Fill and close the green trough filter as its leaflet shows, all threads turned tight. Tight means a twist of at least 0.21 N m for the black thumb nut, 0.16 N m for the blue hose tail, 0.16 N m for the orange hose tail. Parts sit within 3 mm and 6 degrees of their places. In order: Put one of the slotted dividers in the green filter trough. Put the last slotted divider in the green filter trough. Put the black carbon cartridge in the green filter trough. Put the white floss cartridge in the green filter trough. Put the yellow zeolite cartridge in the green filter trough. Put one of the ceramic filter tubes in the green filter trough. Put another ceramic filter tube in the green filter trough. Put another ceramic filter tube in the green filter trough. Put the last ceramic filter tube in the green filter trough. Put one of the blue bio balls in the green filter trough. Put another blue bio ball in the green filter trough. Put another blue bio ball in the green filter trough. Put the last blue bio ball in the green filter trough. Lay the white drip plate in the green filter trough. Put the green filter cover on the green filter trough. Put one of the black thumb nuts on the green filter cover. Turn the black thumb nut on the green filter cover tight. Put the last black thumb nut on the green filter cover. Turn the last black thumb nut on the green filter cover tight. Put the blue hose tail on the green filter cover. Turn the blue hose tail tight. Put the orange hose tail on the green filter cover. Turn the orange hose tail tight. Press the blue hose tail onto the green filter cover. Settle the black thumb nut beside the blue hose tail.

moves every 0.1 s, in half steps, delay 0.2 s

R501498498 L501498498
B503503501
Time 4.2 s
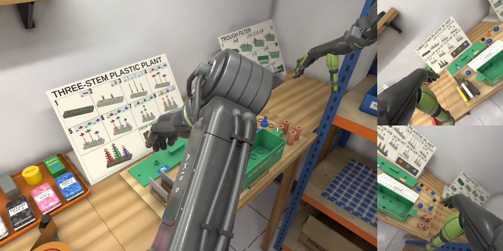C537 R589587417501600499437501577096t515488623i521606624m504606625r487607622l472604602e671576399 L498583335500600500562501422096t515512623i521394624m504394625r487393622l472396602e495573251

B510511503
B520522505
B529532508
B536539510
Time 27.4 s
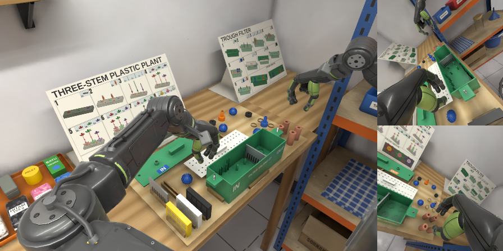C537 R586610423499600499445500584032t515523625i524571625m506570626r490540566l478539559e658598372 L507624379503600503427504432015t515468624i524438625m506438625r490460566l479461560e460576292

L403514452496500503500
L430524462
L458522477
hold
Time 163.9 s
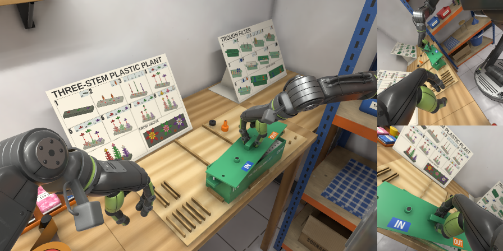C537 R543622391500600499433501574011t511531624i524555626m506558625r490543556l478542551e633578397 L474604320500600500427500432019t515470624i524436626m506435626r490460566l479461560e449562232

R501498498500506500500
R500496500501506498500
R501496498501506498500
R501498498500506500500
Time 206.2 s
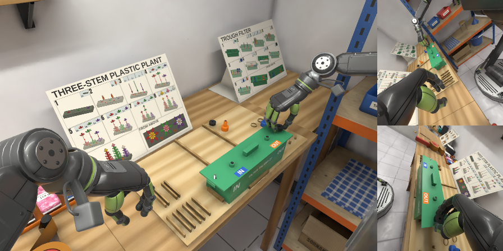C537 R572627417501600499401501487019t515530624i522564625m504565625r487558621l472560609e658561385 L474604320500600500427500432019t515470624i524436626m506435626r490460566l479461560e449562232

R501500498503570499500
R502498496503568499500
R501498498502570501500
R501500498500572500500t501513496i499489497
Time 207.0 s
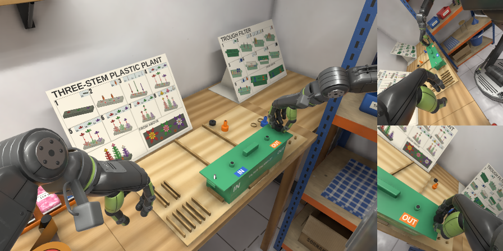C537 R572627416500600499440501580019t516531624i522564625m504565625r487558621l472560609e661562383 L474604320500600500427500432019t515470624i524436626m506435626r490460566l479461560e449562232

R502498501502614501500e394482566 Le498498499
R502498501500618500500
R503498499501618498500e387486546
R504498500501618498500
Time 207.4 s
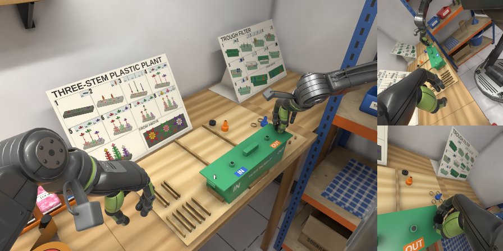C537 R572628417500600500511500599019t516530624i522563625m504564625r487558621l472560609e644559395 L474604320500600500427500432019t515470624i524436626m506435626r490460566l479461560e449561232

R504498500500618500500
R504498500500612500500t500516495i499492497m500495498e433496514 Le499498502
R504498497500572500500
R504498497500528500500
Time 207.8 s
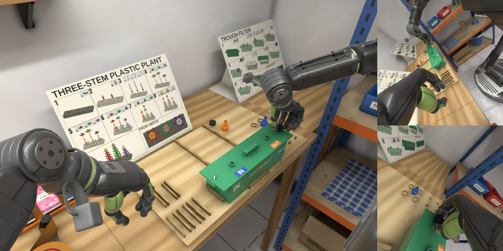C537 R572628418500600500583499555019t516529624i522563625m504564625r487558621l472560609e624559402 L474604320500600500427500432019t515470624i524436626m506435626r490460566l479461560e449562232

R504498497t502513496i499493498
Rt502515496
Rt501513497m500495499
Rt500505499i500497499m500498500
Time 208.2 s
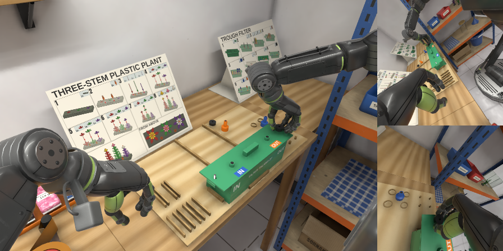C537 R572628418501600500597499525019t515529624i522563625m504564625r487558621l472560609e618558403 L474604320500600500427500432019t515470624i524436626m506435626r490460566l479461560e449562231

R504496497500492500500t499499500i500501500m500501500r500501500l500501500
R502496496500454500500t499497500i500503500m500503500r500503500l500503500e515486497
R502494496500410500500t499496500i500505500m500506500r500506500l500506500
R502492496500386500500t499495500i500506500m500506500r500512500l500509500
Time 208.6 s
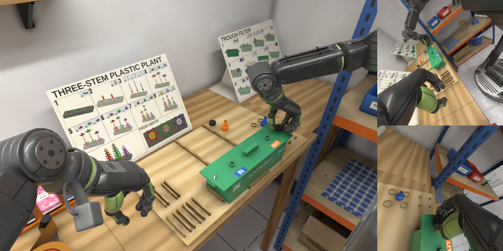C537 R572627418501600500596499526021t515528624i522563625m504564626r487558621l472561609e619558403 L474604320500600500427500432019t515470624i524436626m506435626r490460566l479461560e449562231

R500492496500380500500l501509500
R500494496500380500500t500498500r500507500l500507500e600500465
R499498497500382500500m500501500l500504500
R499498497500384500500
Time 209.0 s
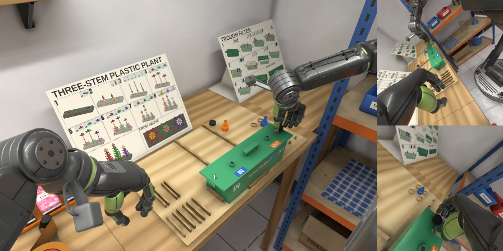C537 R572627417501600500553500585032t515523624i522570625m504570625r487569621l472570610e632556400 L474604320500600500427501432019t515470624i524436626m506435626r490460566l479461560e449562231

R502498496500388500500
R502496496501398503500t500501500
R502494496501410503500
R502496496501418503500
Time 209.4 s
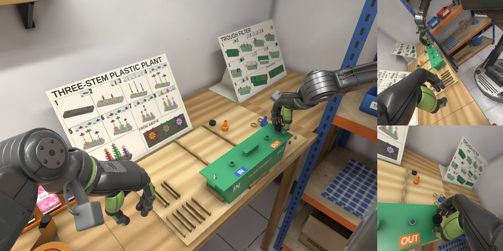C537 R572627417502600499472502596034t515522624i522570625m504571625r487571622l472573610e654559389 L474604320500600500427500432019t515470624i524436626m506435626r490460566l479461560e449562232

R501496498501422503500
R500496500501426503500
R500496500500428500500
R501496498500428500500
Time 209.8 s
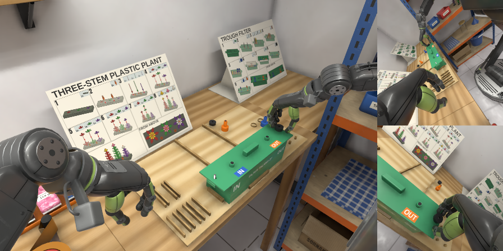C537 R573627416501600499421502562033t515523624i522571625m504571625r487571622l472573610e663562380 L474604320500600500427500432019t515470624i524436626m506435626r490460566l479461560e449562232

R501496498501426503500
R501496498501426503500
R501496498500422500500
R503498499498410499500
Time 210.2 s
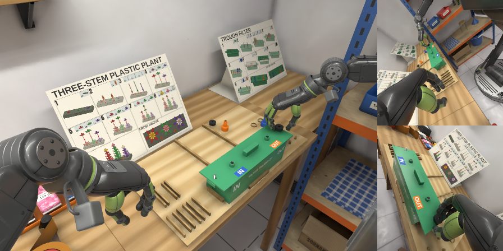C537 R573627417501600500401501513033t515523624i522571625m504571625r487571622l472573610e662561382 L474604320500600500427500432019t515470624i524436626m506435626r490460566l479461560e449562232

R501498498500398500500e429484552 Le498500499
R499498497500388500500
R500496500500384500500
R501498498498382499500e395492548
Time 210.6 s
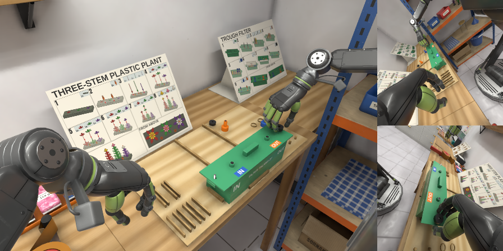C537 R573627417501600500414501450033t515523624i522571625m504571625r487571622l472573610e651559390 L474604321500600500427500432019t515470624i524436626m506435626r490460566l479461560e449562232

R501498498498382499500
R500496500501382498500e402490529
R501500498502382496500e412486521
R500500500502382496500
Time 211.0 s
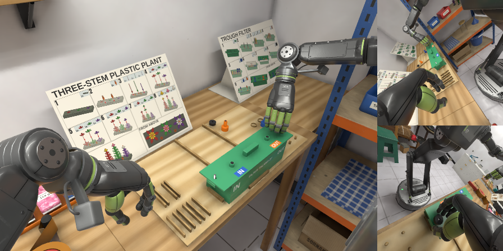C537 R573626417500600499482499402033t515523624i522571625m504571625r487571622l472573610e631557400 L474604321500600500427500432019t515470624i524436626m506435626r490460566l479461560e449562232

R500502500501382498500e442484507
R500504500501382498500
R501502498501390498500
R501500498501430498500
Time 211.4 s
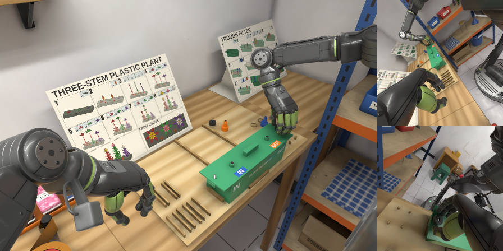C537 R573627418500600500564499423033t515523624i522571625m504571625r487572622l472573610e616554403 L474604320500600500427500432019t515470624i524436626m506435626r490460566l479461560e449562231

hold
hold
R500500500500500500500
hold
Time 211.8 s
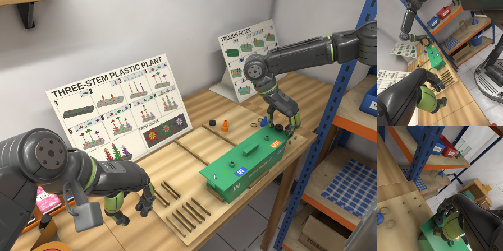C537 R573627418501600500594499466033t515523624i522571625m504571625r487572622l472573610e613553403 L474604320500600500427500432019t515470624i524436626m506435626r490460566l479461560e449562231

R501498498
Rt500506500i499495500m500494500r500494500l500494500
Rt500502500i499499500m500499500
R502496496500502500500t501507498i500497499m500498499r500494500l500494500
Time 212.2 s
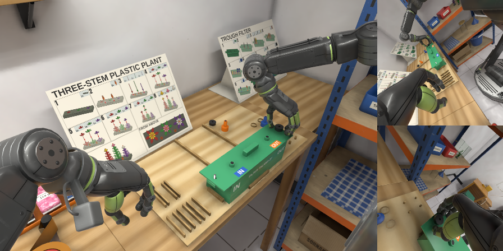C537 R572627418501600500594499466033t515523624i522570625m504571625r487571622l472573610e613553403 L474604320500600500427500432019t515470624i524436626m506435626r490460566l479461560e449562231

Rt501500500i500496500m500495500r500495500l501494500
R503498499500502500500t500499500i500497500m500495500r500495500
R503498499i500498500m500496500
R504498497502510501500i500496500m500496500
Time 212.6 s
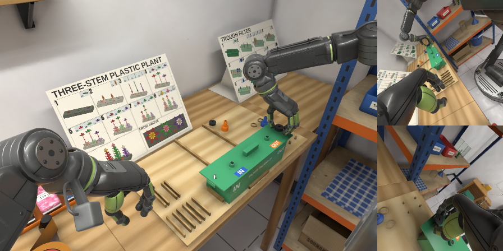C537 R572627418501600500594499465025t515526624i521566625m504566625r487564622l472565610e613553403 L474604320500600500427500432019t515470624i524436626m506435626r490460566l479461560e449562231

R504498497502548501500e502506501
R503498499500590500500
R501498498500610500500t500505499i500500499m500499499r500497500l500497500e522514498
R501500498502612501500t501511498i500497499m500497498
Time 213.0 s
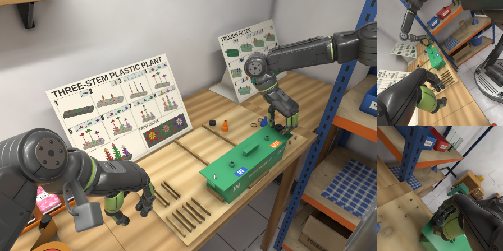C537 R573627417501600500582499443023t515524624i521562625m504562626r487561622l473563610e614554403 L474604320500600500427500432019t515470624i524436626m506435626r490460566l479461560e449562231

R501498498502614501500t501517496i500494498m501495498e555510491
R504498497501614503500i499493498m501493498
R502498496501612503500t501515496i499491497m501492497r500499500l500499500e579502479
R502498496502612501500m500491497
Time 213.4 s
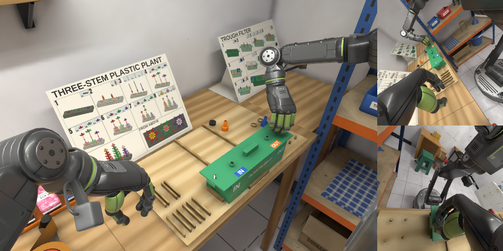C537 R573627417502600500512500401019t515529624i521562625m504564626r487558621l473560610e622557402 L474604320500600500427500432019t515470624i524436626m506435626r490460566l479461560e449562231

R502498496502614501500
R503498499502614501500
R503498499502612501500
R503498499502608501500
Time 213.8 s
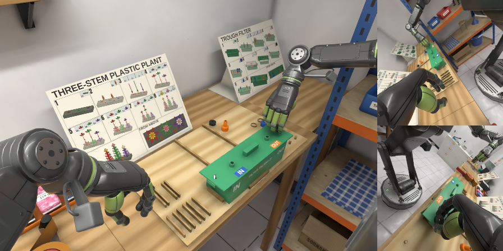C537 R573627417502600499434501425019t515529624i521562625m504564626r487557622l473559610e640558396 L474604320500600500427500432019t515470624i524436626m506435626r490460566l479461560e449562231

R503498499504596502500
R503498499504584502500
R503498499502576501500
R503498499502572501500
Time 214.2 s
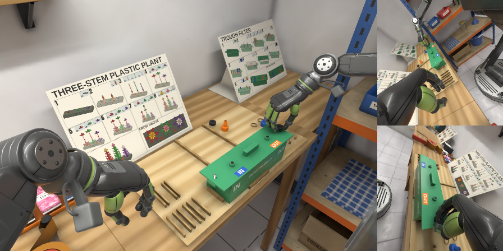C537 R572627416501600499400501490019t515530624i521562625m504564626r487557621l473559610e657561386 L474604320500600500427500432019t515470624i524436626m506435626r490460566l479461560e449562232

R504498497503570499500
R504498497503568499500
R504498497501570498500
R503498499503572499500
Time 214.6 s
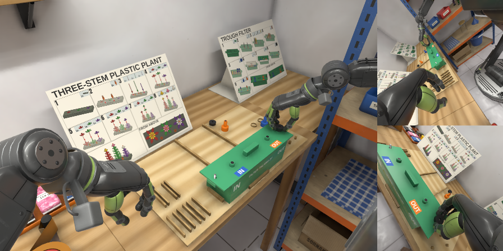C537 R572627416500600499410501543019t516530624i521563625m504564626r487557621l473559610e663562380 L474604320500600500427500432019t515470624i524436626m506435626r490460566l479461560e449562232

R503498499503574499500
R503496499503556499500
R503496499503528499500t499513496m501490496
hold
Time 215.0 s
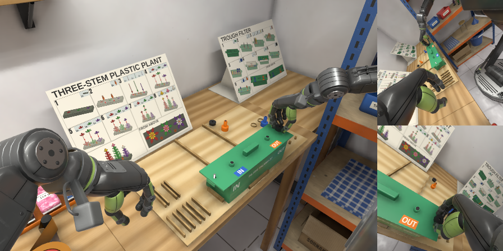C537 R572627416500600499443500582019t516530624i521563625m504564626r487557621l473559610e661562382 L474604320500600500427500432019t515470624i524436626m506435626r490460566l479461560e449562232

hold
Rt499510497i500493498m500493497
R504496497501494498500t500503499i500498499m500498499
R504496497501466498500t500499500i500501500m500501500r500501500l500501500
R504494497501436498500t500497500i500503500m500503500r500504500l500504500
